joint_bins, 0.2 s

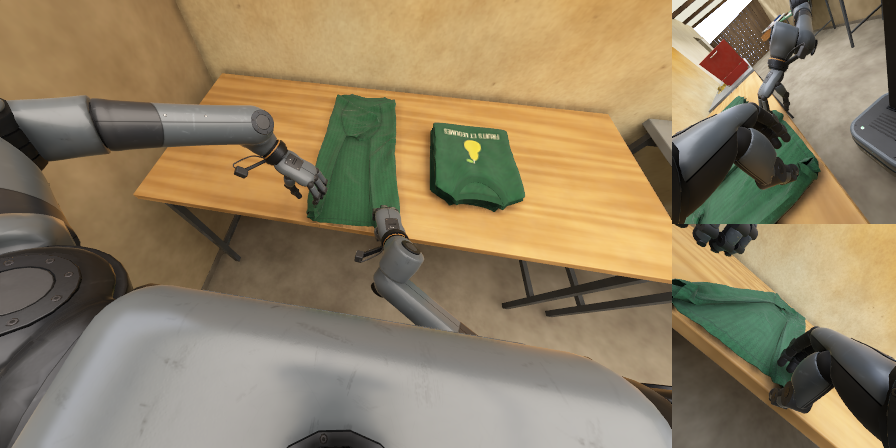R joints -6 32 -52 115 -35 -54 67, 447 -68 30, 30 5 -95, 95 11 31, 35, tips 17 21 123, 26 72 125, 6 73 125, -15 73 121. L joints 65 75 -82 112 126 -46 -70, 464 149 112, -1 -9 -100, 14 99 -9, 35, tips 16 -21 123, 26 -73 125, 6 -73 124, -15 -73 121. Torso joints 705. Base. Head 9 62. Camera 114 10 641, 46 7 -88, 16 -99 0

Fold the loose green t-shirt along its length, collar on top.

132 127 128 127 138 124 123 93 128 128 128 128 128 128 128 128 128 128 128 128 128 128 128 128 128 128 128 94 128 128 128 128 128 128 128 128 128 128 128 128 128 128 128 128 128 128
